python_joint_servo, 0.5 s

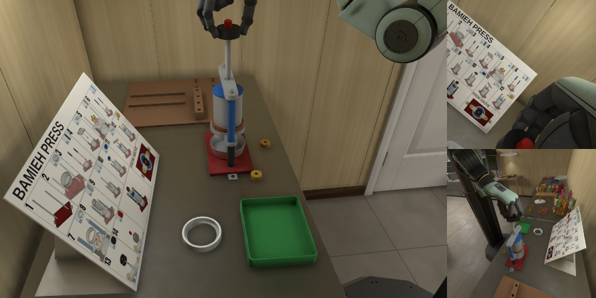R joints 36 23 105 28 -101 -38, 592 -236 1140, 0 0 -100, 97 26 0, 45, tips 20 22 148, 31 87 150, 8 86 150, -13 51 68. Torso joints 833. Camera 484 564 1408, 12 -79 -61, -99 -14 -1
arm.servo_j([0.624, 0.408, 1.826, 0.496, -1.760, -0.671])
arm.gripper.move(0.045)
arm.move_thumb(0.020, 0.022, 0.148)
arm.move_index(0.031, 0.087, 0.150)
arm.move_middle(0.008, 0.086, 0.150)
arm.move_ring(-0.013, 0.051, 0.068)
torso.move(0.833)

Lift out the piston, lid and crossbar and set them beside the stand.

arm.servo_j([0.593, 0.501, 1.825, 0.491, -1.833, -0.603])
arm.gripper.move(0.030)
arm.move_thumb(0.022, 0.047, 0.142)
arm.move_index(0.029, 0.073, 0.147)
arm.move_middle(0.008, 0.074, 0.146)
